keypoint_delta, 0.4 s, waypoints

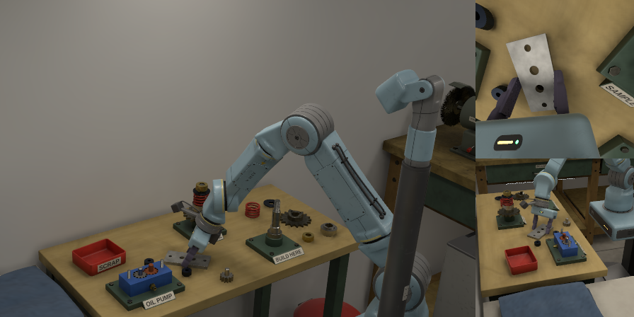R -63 1013 1705, -43 90 6, 15 0 99, 55. Base. Camera 1029, 2 40 92, 100 -6 0

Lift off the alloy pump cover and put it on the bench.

R499501500501501486503501511 B500500500
